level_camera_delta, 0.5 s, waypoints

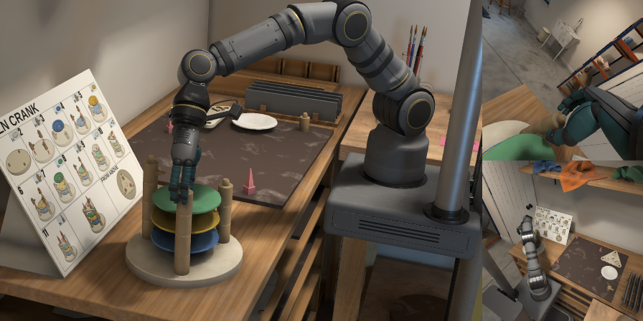R -62 552 1164, 1 100 0, -20 0 -98, 38, tips 13 13 104, 18 63 105, 3 63 105. Base. Camera 1589, 2 39 92, 100 -6 0

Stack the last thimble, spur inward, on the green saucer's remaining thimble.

R495456561500534500502i500502500m500502500 B500500500
